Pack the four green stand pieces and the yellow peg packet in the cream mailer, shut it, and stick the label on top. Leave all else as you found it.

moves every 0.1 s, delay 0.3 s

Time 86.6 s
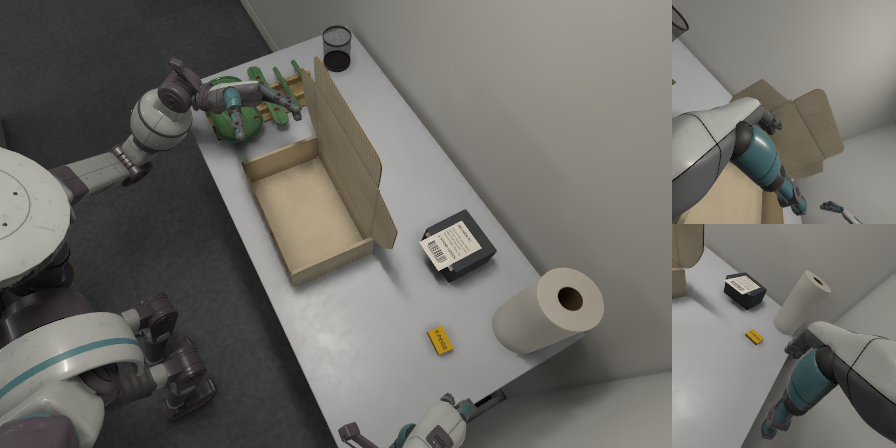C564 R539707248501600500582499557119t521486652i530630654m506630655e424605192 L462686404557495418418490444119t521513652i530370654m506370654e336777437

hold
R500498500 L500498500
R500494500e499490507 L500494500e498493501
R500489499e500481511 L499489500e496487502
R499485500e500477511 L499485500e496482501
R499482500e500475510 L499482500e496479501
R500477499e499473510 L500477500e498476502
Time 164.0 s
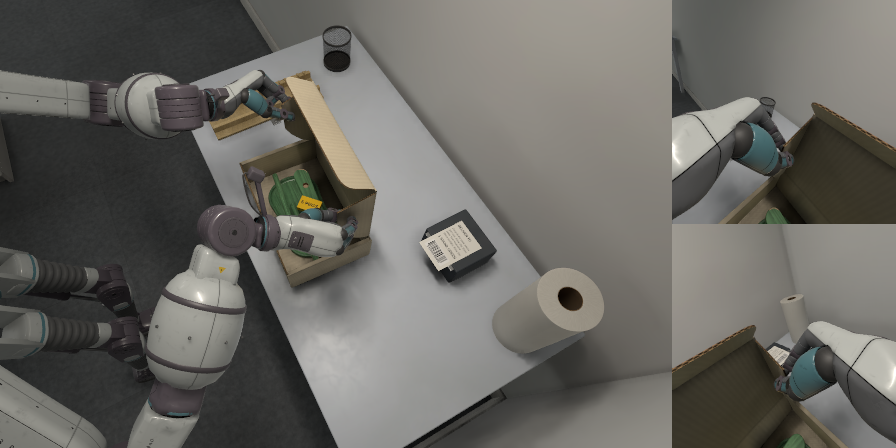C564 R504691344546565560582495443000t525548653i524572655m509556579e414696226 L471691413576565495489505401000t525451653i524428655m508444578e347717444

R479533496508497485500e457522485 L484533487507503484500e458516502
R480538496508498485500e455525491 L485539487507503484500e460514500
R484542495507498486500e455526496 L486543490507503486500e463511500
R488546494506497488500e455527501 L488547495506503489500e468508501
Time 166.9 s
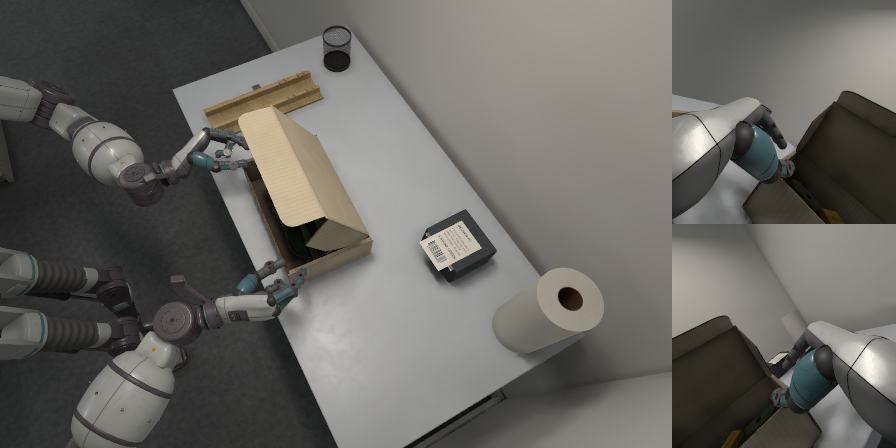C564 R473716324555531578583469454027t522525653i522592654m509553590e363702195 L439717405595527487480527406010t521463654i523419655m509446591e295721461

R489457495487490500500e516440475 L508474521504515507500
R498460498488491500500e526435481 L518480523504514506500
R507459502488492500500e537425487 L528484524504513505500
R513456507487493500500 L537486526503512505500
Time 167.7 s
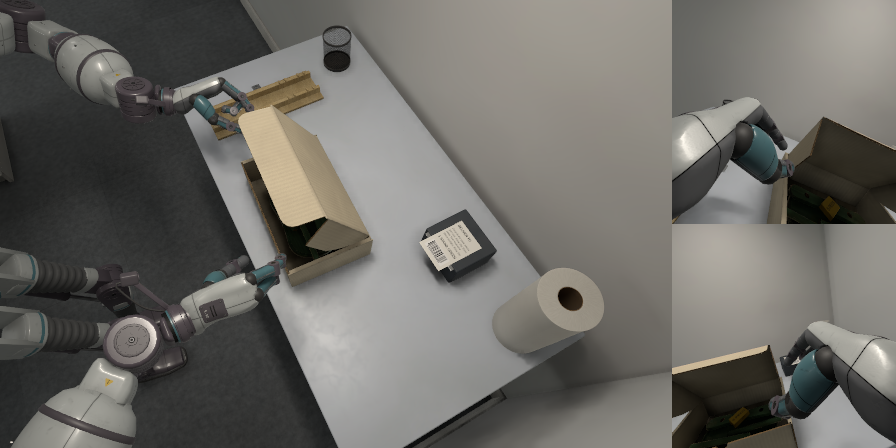C564 R467682321531563571592462493041t521516653i522600654m509554593e384645179 L449701420575547453437526427010t521463654i523420655m509446593e298685490

R514478533487497500500e545443533 L544501513503509505500
R511482537488497500500e543453538 L544501507503509504500
R508485542488497500500e544458545 L546498502503509504500
R505494546487497500500e545467551 L546508494503510505500e553467493
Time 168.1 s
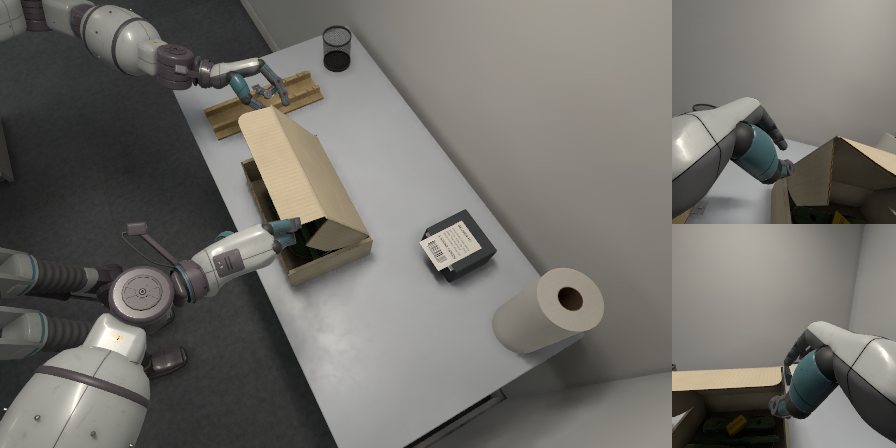C564 R474668333526576559592462508041t521516653i522600654m509554593e406617191 L468700428563553444425524438010t521463654i523420655m509446593e314673493

R504498549487497500500e543472555 L547511487503510506500
R503498549487497500500e537466560 L546511480504510506500
R502500547485497499500e532461567 L542511472504510505500
R500503542483497499500 L537514466504510505500
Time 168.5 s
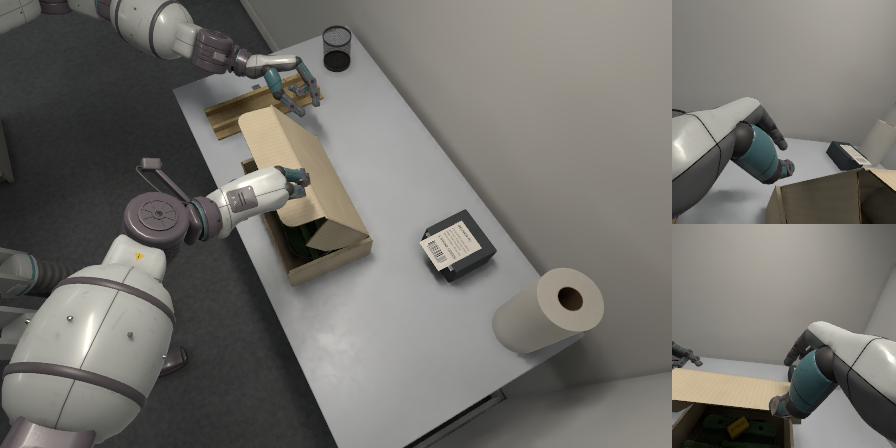C564 R477663351523586545592465519041t521516653i522600654m509554593e425601213 L487702427551559437415521451010t521463654i523420655m509446593e336658491

R498505531483497498500 L534514461504510505500
R499506520485496498500 L531515459505510506500
R500506509489497498500 L528516457505510506500e563450442
R501502501494498498500 L526515457505511505500e556465439
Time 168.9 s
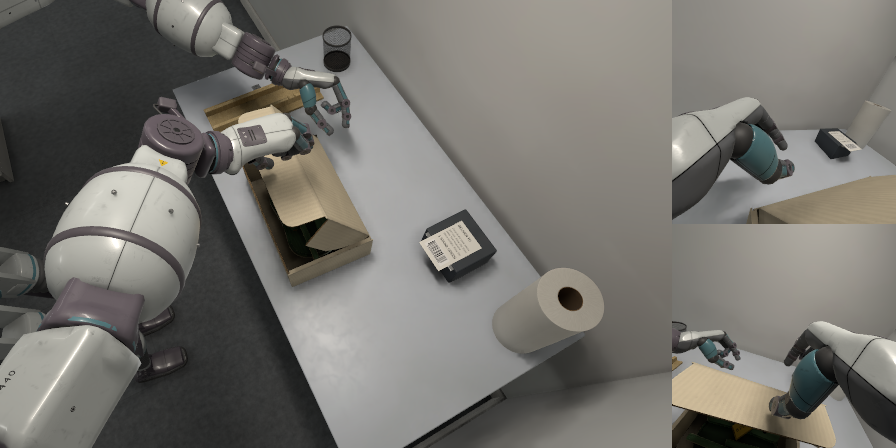C564 R478664371522595524590471531041t521516653i522600654m509554593e436584241 L504707414536565432407516466010t521463654i523420655m509446593e364637477

R500501499497499499500 L521520461507511505500e547481440
L517517469507510503500e535492449
L510511481506507501500e520499468
L503511491505504501500e509505486
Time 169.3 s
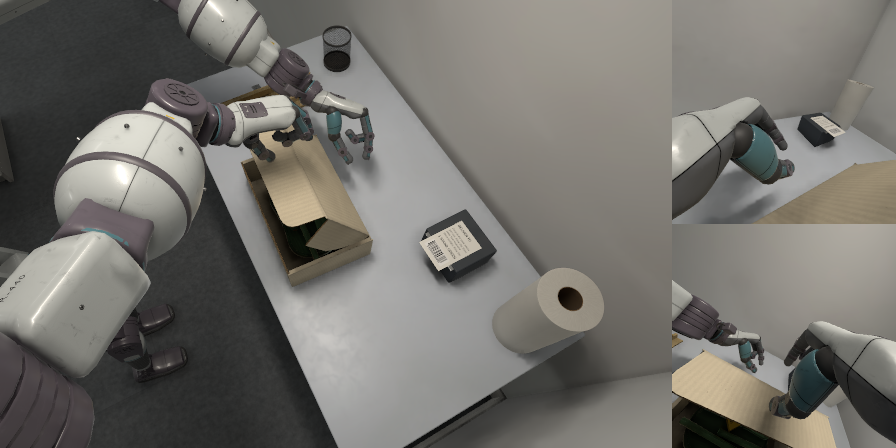C564 R478666374524597511588474539041t521516653i522600654m509554593e437580249 L515716395518571432402510484010t521463654i523420655m509446593e389621452

L501504498e502503497
L500501500
hold
hold
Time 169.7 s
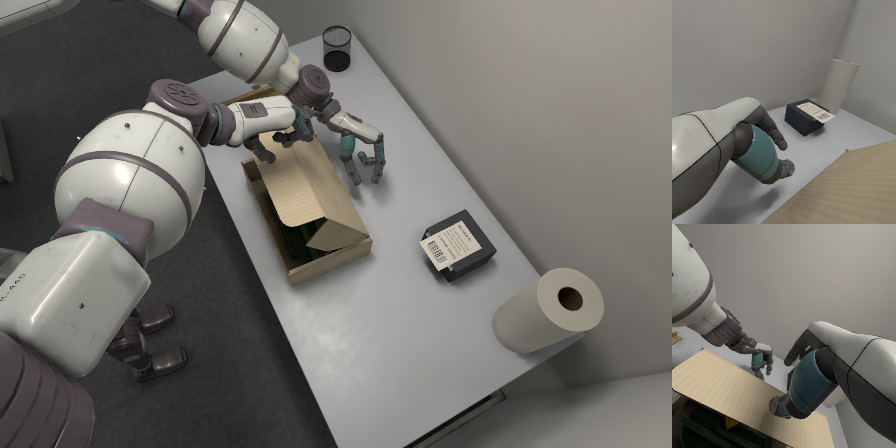C564 R478666374524597510588474539041t521516653i522600654m509554593e437579249 L519721388510576436401508494010t521463654i523420655m509446593e394622443

hold
hold
hold
hold
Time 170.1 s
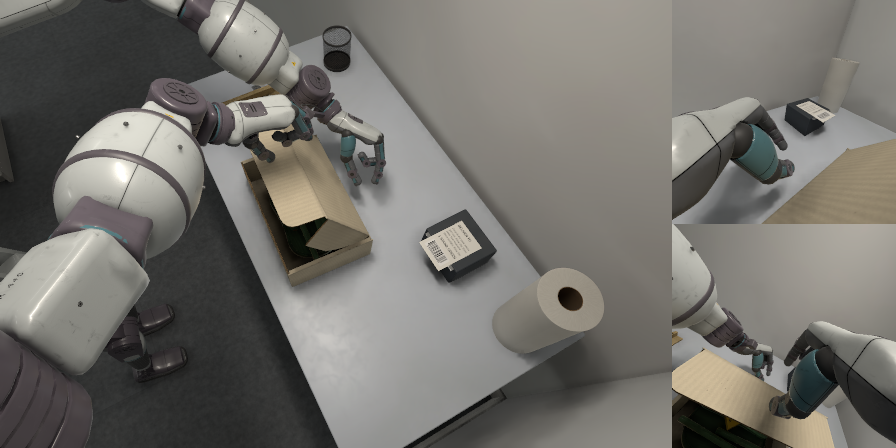C564 R478666374524597510588474539041t521516653i522600654m509554593e437579249 L519721388511576436401508494010t521463654i523420655m509446593e394622443

L500501501
R500501501
L500501500
hold
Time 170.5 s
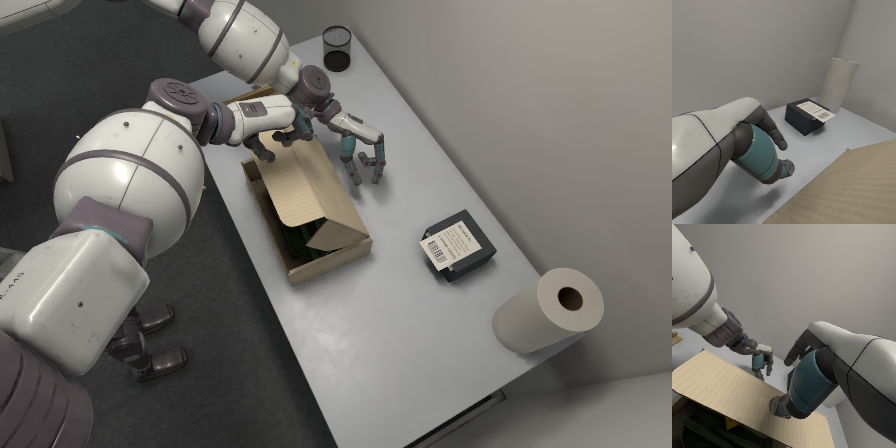C564 R478666374524597510588474539041t521516653i522600654m509554593e437579249 L519721388511576436401508493010t521463654i523420655m509446593e394622443

hold
R496505498 L500501499t500498500i500503500
R491512495 L499503498t500495500i501506500
R485523492 L496507496t500494500i501507500
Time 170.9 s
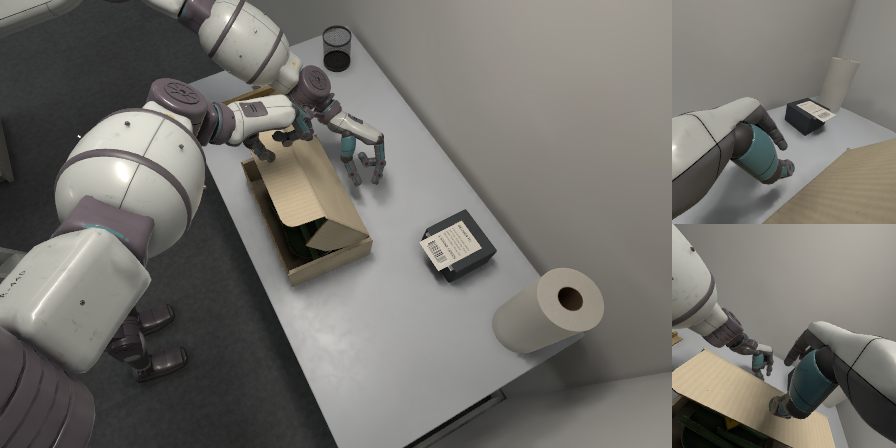C564 R478666374524597510588474539041t521516653i522600654m509554593e437579250 L519721388511576436401508493010t521463654i523420655m509446593e394622443

R481530491 L493510496t500494500i501507500e494513512
R479535491 L490511495t500494500i501507500
R479535491 L489510496t500495500i501507500
R481534492 L491505496t500495499i501506499
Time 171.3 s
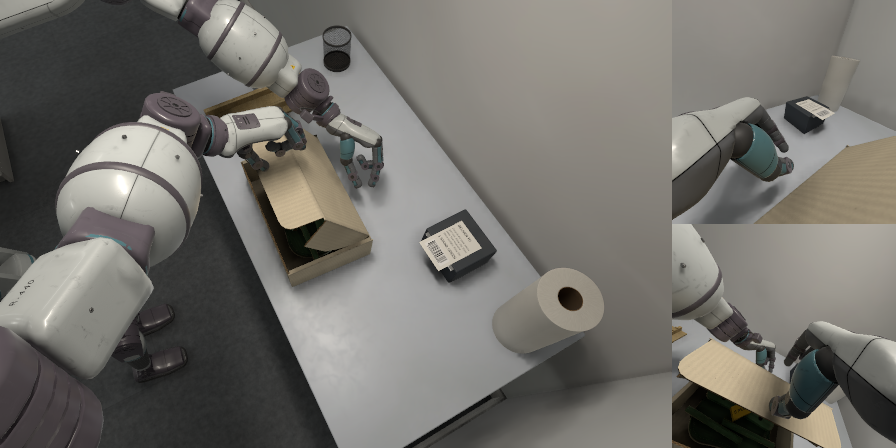C564 R472675371524597510588474539041t521516653i522600654m509554593e439584249 L517724387511577437401508493000t521457654i524427656m509446593e393625445

R485535492t500499500 L493504497t500494499
R491532495501499500500 Lt500494498i501507498m500500499
R498526499501500498500 L499500499t501487495i502514495m500500496
R503521502502500496500 Lt501494498i501509498
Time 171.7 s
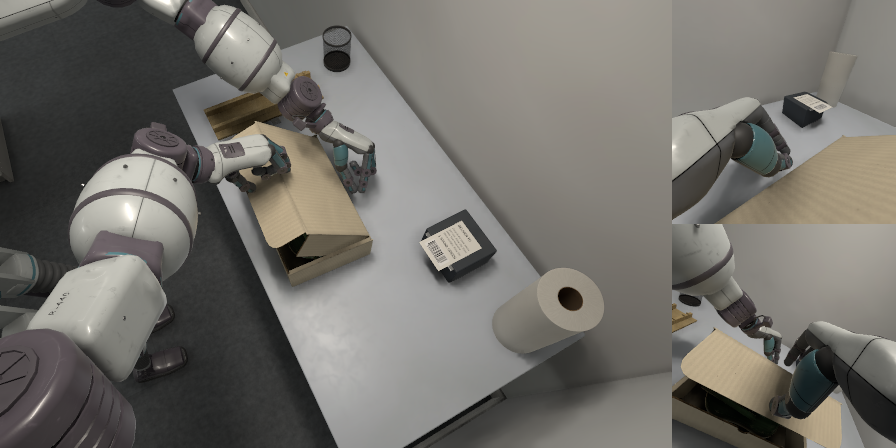C564 R463690368524597510588474539041t521516653i522600654m509554593e443592250 L513727385511577437401509493000t521452653i525434655m509446593e391628449

R507518504502500495500t500502500 Lt500498499i500503499m500500496
R510515504503500494500 Lt501499499i501502499m500500496
R513513505504500492500t501505500i500497500 Lm500500496
R514511506504500491500t501508500i501493500m500500498
